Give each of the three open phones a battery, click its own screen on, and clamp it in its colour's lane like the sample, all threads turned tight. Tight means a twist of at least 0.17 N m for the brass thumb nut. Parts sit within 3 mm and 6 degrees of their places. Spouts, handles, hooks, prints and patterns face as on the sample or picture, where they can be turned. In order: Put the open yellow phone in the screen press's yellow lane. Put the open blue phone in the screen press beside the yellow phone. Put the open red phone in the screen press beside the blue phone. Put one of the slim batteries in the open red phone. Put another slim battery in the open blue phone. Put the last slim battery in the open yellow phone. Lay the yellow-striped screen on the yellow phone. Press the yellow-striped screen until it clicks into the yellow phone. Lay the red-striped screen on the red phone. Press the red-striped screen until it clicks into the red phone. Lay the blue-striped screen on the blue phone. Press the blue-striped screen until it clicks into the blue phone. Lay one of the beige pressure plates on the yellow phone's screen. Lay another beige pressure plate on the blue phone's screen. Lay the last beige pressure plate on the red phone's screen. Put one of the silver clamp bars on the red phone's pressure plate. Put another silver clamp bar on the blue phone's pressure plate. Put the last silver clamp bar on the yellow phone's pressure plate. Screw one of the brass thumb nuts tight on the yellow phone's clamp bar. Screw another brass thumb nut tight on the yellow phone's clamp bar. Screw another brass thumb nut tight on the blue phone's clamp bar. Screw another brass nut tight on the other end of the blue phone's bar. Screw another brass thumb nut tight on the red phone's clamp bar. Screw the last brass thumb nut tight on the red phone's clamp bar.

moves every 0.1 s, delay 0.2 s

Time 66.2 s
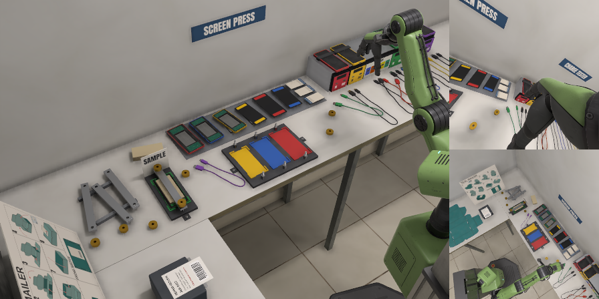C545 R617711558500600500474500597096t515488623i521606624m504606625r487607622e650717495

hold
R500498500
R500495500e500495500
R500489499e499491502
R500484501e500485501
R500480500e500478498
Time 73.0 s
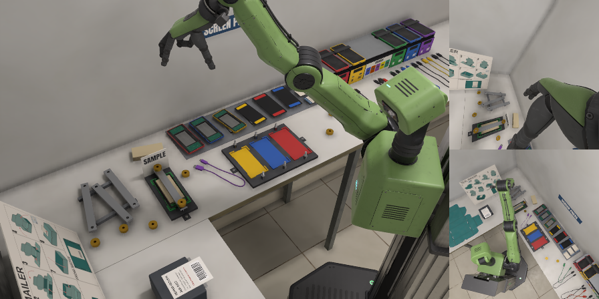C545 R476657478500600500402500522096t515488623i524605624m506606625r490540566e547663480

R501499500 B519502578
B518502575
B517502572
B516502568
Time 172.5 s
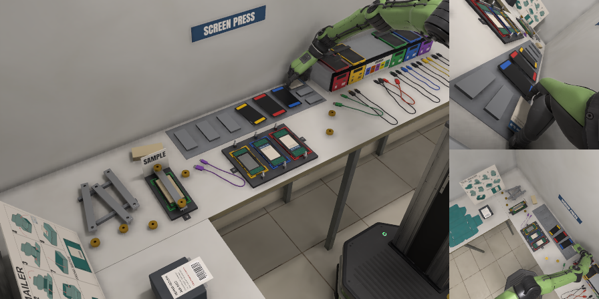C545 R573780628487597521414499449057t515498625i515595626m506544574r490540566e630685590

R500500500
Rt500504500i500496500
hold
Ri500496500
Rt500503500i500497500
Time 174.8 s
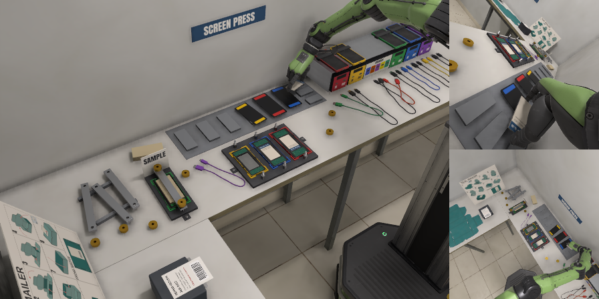C545 R569772612486599508434497425049t515503624i515591626m506544567r490542559e626677592

R488489473499483501500
R488488472498483501500
R489488471498483502500
R489487472499483502500
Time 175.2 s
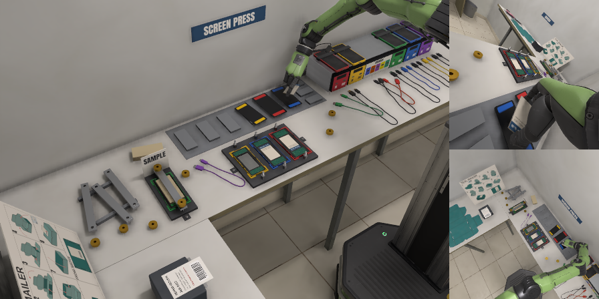C545 R564768600483598503456495410049t515503624i515591626m506544567r490542559e620671592

R489487471499483501500
R489486470499484501500
R490486470499483501500
R490486470499483501500
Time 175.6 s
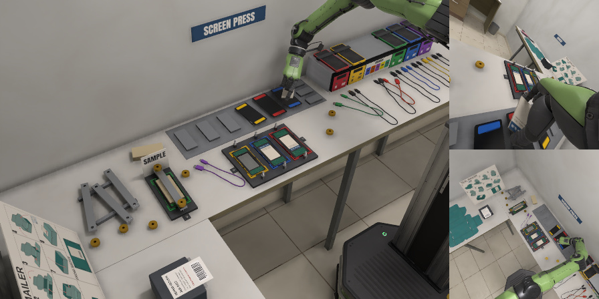C545 R559763589481598497478493403049t515503624i515591626m506544567r490542559e613665591

R490486470499484501500t499506500i501493500
R490485469499484501500
R490485469499483501500
R491485470499484501500
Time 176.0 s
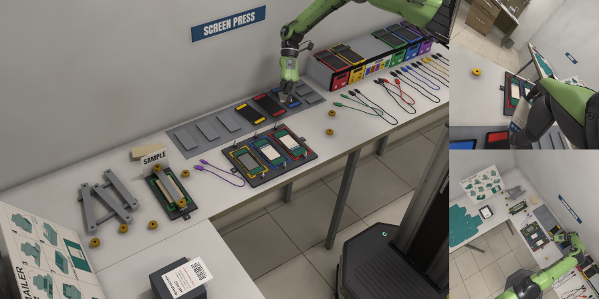C545 R554757574481598490506491401049t515503624i515590626m506544567r490542559e604659587

R493488476499487501500
R495492483499491501500
R498496492
R500498498500499500500
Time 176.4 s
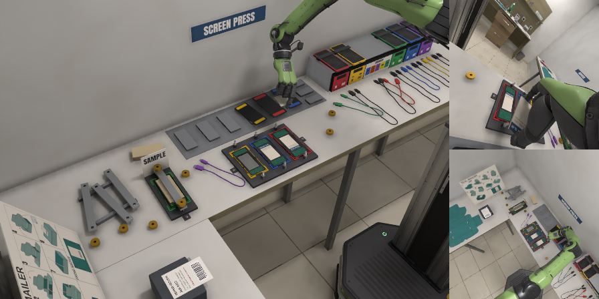C545 R550751562482597485528491404049t514502624i516590625m506544567r490542559e595653582

hold
hold
R500500499500500500500t501507501 B502500500
B511500500
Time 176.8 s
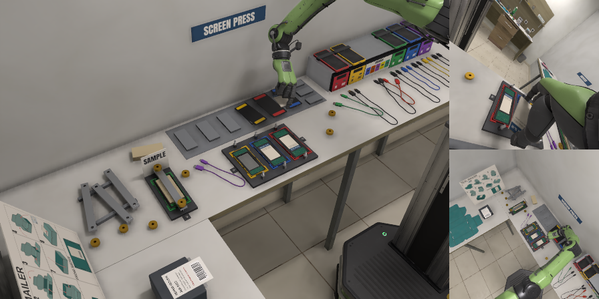C545 R550750561482597485530491405049t514502624i516590625m506544567r490542559e593652580

B526500500
B539500500
B543500501
R497501498 B536500501
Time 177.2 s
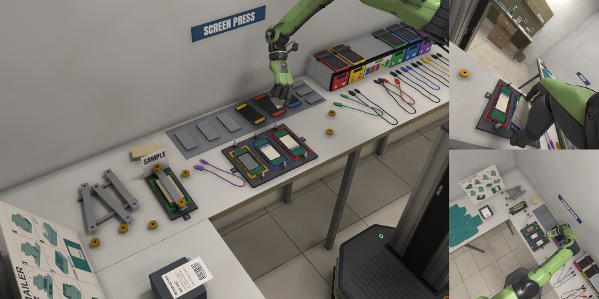C545 R546750559481597484530490405049t515502624i516590625m506544567r490542559e589652578

B521500500
B506500504
B499500518
R503498501 B498500537
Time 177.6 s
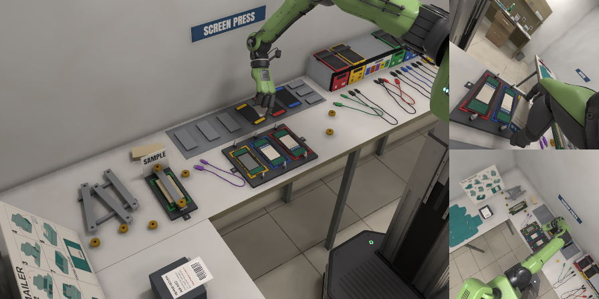C545 R531751549483597485530491405049t515503625i516590625m506544567r490542559e576652570

B499500552
R496501495 B500500558
B501500556
B501500547
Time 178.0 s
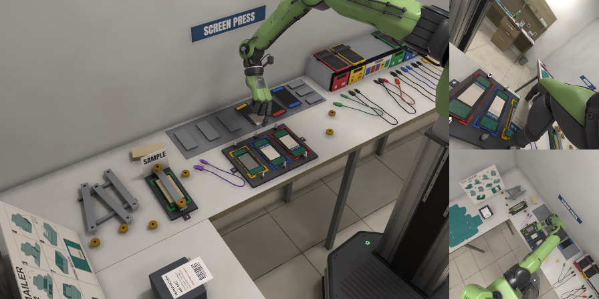C545 R524750534484597482541490409049t515503625i516590625m506544567r490542559e568652561

B500500531
B500500513
R500500502t501507500i499494500
hold
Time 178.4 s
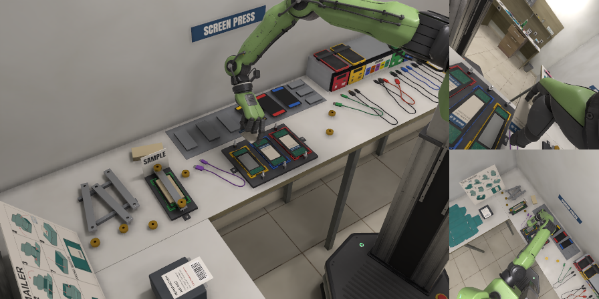C545 R519750515486597481553491415049t515503625i516590625m506544567r490542559e556652545

hold
hold
hold
hold
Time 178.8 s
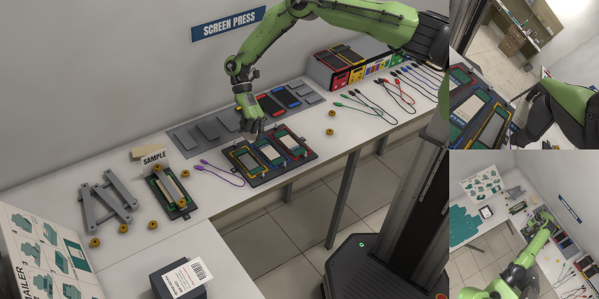C545 R519750516486597481552490415049t516503624i514590625m506544567r490542559e556652545

hold
R500502500
R500507500e500508500
R500515500e500515500
R500523500e500520500
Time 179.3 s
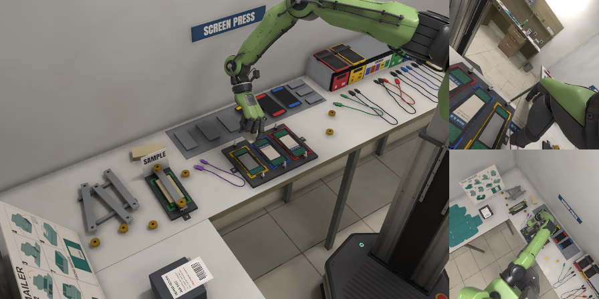C545 R519750516486597481552490415049t516503624i514590625m506544567r490542559e556652545

R500527500e501523501
R499527500e500523501
R499524500t499506501i501494501e500522500
R499523499e500522500
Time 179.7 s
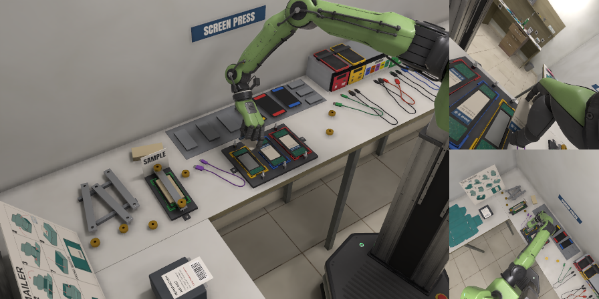C545 R519758516486597481552491415049t516503624i514590625m506544567r490542559e556661545

R499521500e500521500
R498516500e499521499
R499509500e499512499
R500502499
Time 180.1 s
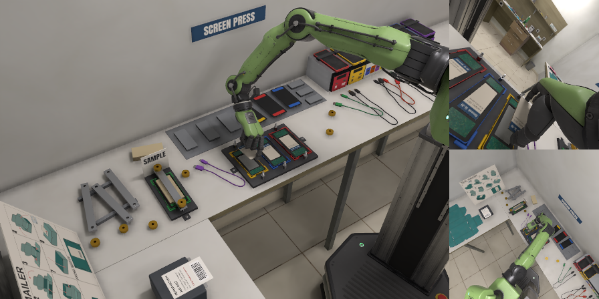C545 R519770516486597481552491415049t515503625i515590626m506544567r490542559e556671545

hold
hold
hold
hold
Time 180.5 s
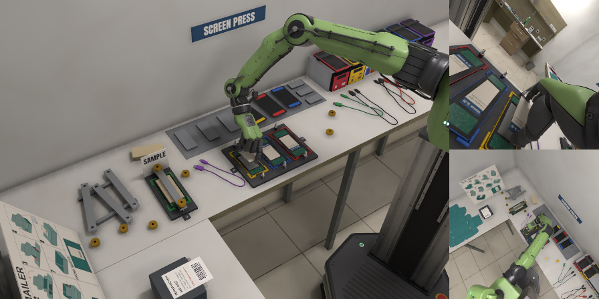C545 R518772516486597481552490415049t515503625i515590626m506544567r490542559e556673545

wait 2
R500505500501501502500
R500510500502502503500
R501511500503502504500
R501509499503501504500
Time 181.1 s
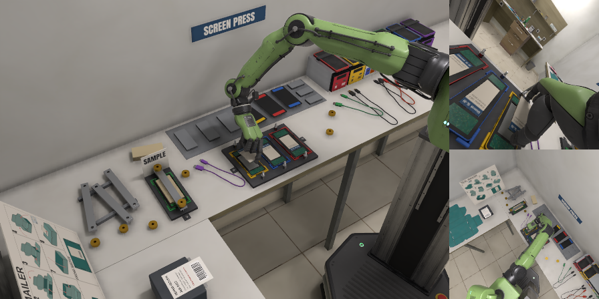C545 R518772516486597481552491415049t515503625i515590626m506544567r490542559e556674545

R501506499502500503500
R500506499501500502500
R500505500501500502500
R500503500501500502500
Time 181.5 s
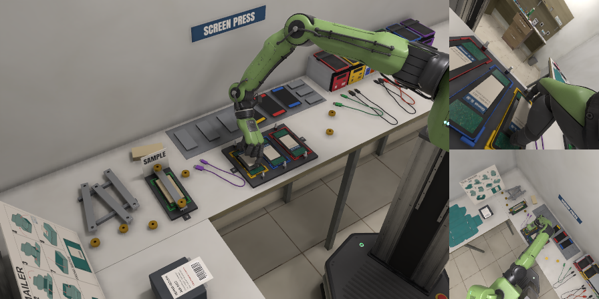C545 R519777516480597485551498414049t515503625i515590626m506544567r490542559e557674546

hold
Rt500505500i500495500
Rt500502500i500498500
Rt500499500i500501500
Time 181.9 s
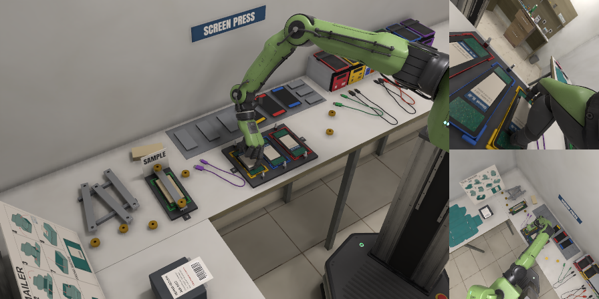C545 R518778516477596487551500414049t515503625i515590626m506544567r490542559e557674546

Rt500498500i500502500
Rt500497500i500503500
Ri500503500
Rt500498500i500503500m500500504r500499504
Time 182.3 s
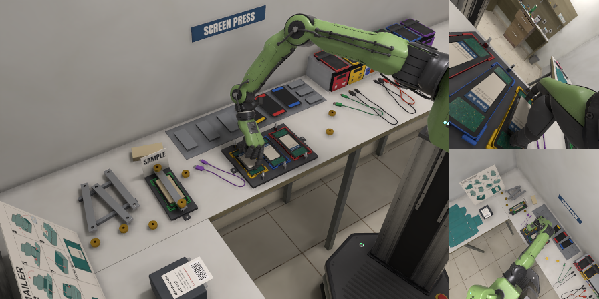C545 R518778516477597487551500414051t515502625i515592625m506544567r490542559e557674546

Rt500498500i500502500m500500505r500499505
Rm500500506r500499505
Rm500500504r500499504
hold
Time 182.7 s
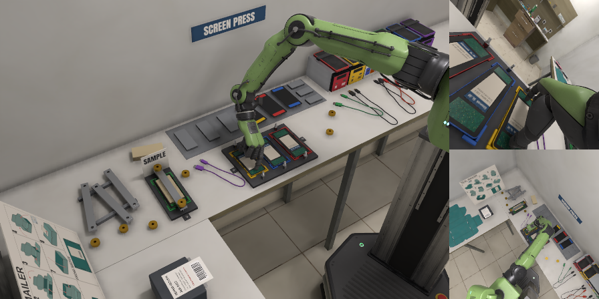C545 R518778516477597487551500414056t515499625i515595625m506544569r490541560e557674546

hold
R500498500m500500501r500500501
R500491500e500491500
R500483499e500483500
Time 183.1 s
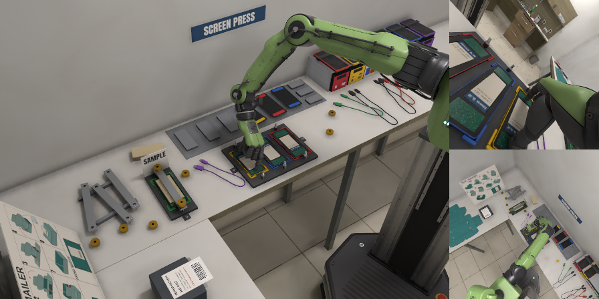C545 R518778516478597487551500414057t515498625i515596625m506544574r490540565e557674546

R501479499e500479500
R501481500e500481500
R501488500e500488500
hold
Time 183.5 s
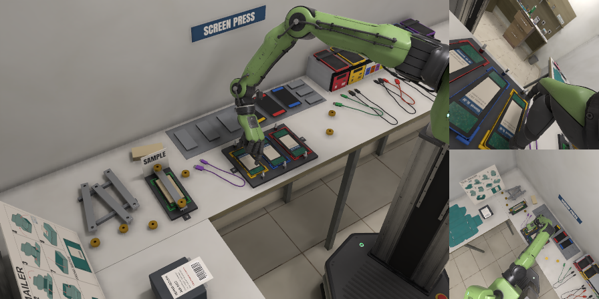C545 R518772515477597487551500414057t515498625i515596625m506544574r490540566e557668546

hold
hold
R500500500
hold
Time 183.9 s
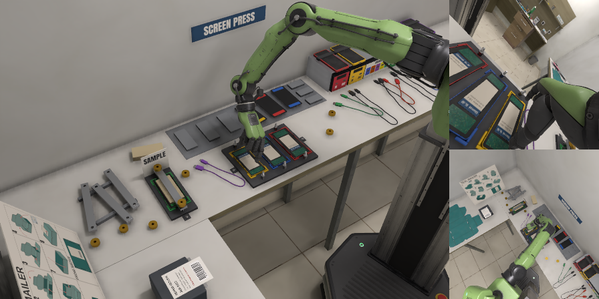C545 R519769516478597487551500414057t515498625i515596625m506544574r490540566e557665546

Ri500501500
Rt500498500i502503500m500500510
Rt500494499i505506499m499512532
Rt500492499i507508499m499541547
Rt500492499i507507499m500555539
Rm501550520
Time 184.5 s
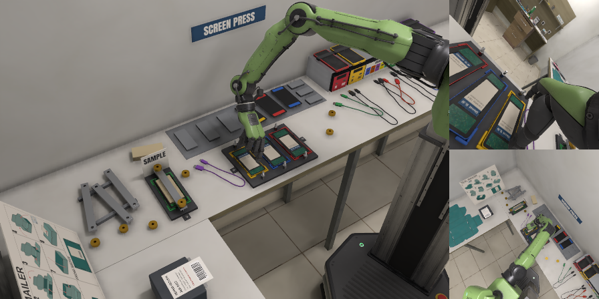C545 R518769516477597487551500414064t515494624i518600625m505547595r490540566e557665546

Rm501529504
Rm501513500
hold
R500500503500502499500t500509501i500490501m500492499
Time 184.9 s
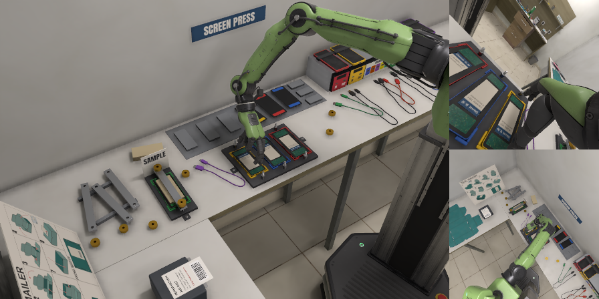C545 R518769516477597487551500414096t515488623i524606624m506603626r490540566e557665546

R499501508500505498500t500516501i500485501m500488499
R499502515500509498500i500486501m500488500
R498504522500513496500t500506500i500496500
R498505527501516495500t500503500i500497500m500494500
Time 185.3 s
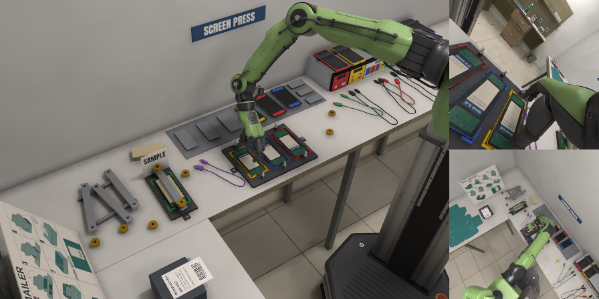C545 R518770518479597488546499411081t515499624i524594626m506596625r490540566e558666547

R498504528501517496500m500496500
R499503527501516496500
R500504527500516496500
R499504528500517495500
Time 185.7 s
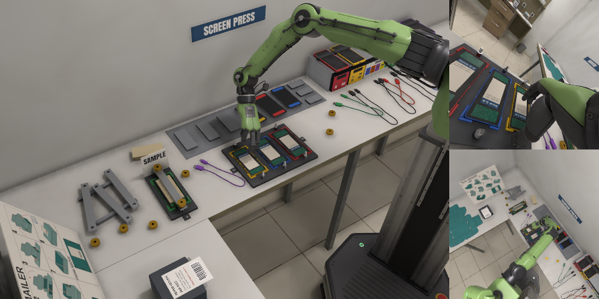C545 R518771530483598493523497403071t515504624i524589625m506590625r490540566e562670552

R499504528500517495500
R500504527500516496500
R500503526500516496500
R501502526500516496500
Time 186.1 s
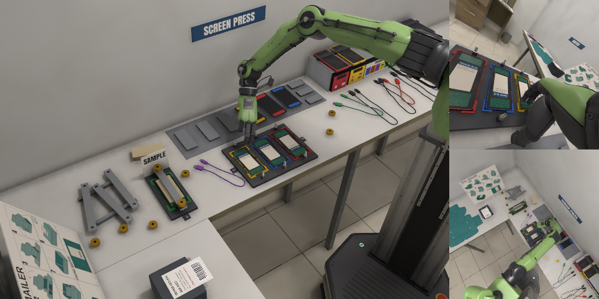C545 R518773542489599496498496400070t515504624i524589625m506589625r490540566e568674556

R501502527500517496500
R501502527500517497500
R501502526500517497500
R502502526499516496500
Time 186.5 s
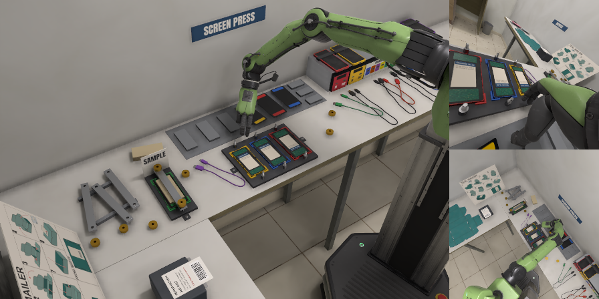C545 R519774554494600498472497404070t515504624i524589625m506589625r490540566e572678560

R502502525499516496500
R503502525499517497500
R503501525499517497500
R504502525499517497500
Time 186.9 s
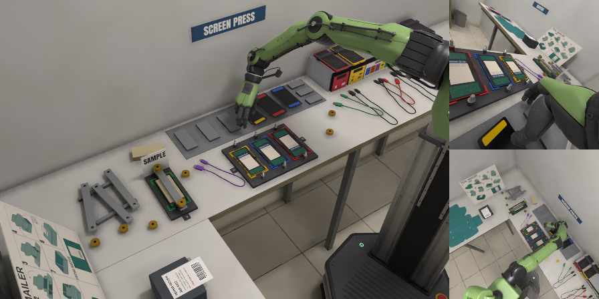C545 R520775566500600497449497414070t515504624i524589625m506589625r490540566e576682562

R505503525499516497500
R504503522500515498500
R503503517500512499500
R502502510500507499500
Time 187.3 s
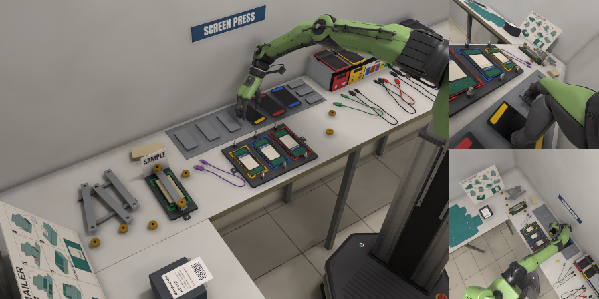C545 R522776577503600495429499430070t515504624i524589625m506589625r490540566e581686563

R501501504500503499500
R500500501
hold
hold
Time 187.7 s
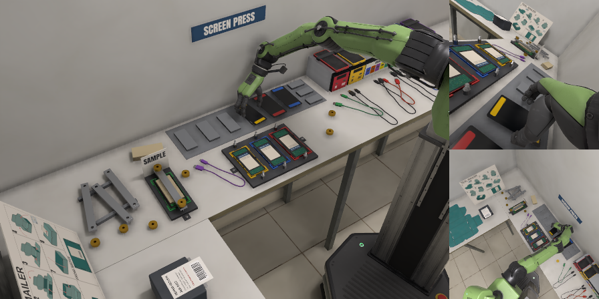C545 R523777580504600495422500437070t515504624i524589625m506589625r490540566e582687563

hold
R501504499501500501500
R502507499501501502500
R502508499501501502500
R501508500502500502500
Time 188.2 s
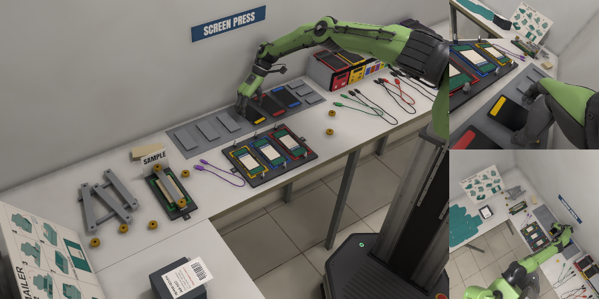C545 R523777581504600495422500437070t515504624i524589625m506589625r490540566e582688564

R500507499502500502500
R500505499502500502500
R500502499501500501500
hold
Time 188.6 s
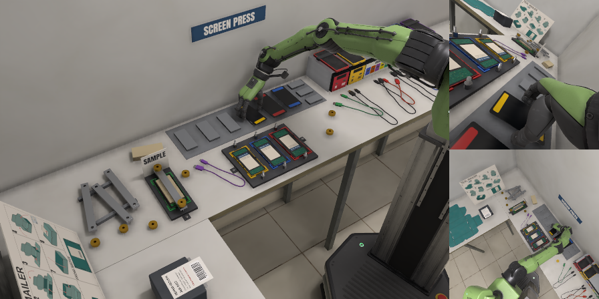C545 R523781580501600498422499438070t515504624i524589625m506589625r490540566e584689564

hold
Rt500505500i500496500m500496500
Rt500506500i500495500m500495500
Rm500495500
Rt500504500i500495500m500495500
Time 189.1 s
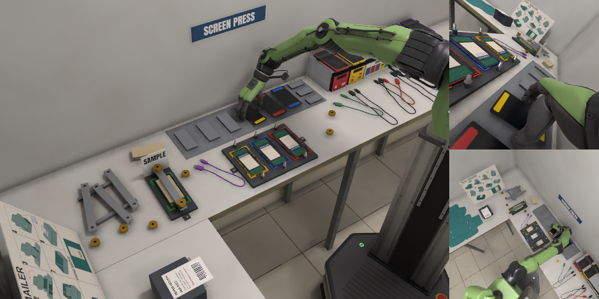C545 R523782580500600498422499438069t515505624i524588625m506589625r490540566e584690564

Rt500503500i500499500m500499500r500500499
Rt500502500i500498500m500498500r500500501
Rt500503500m500499500r500500499
Rr500500498
Rm500498500
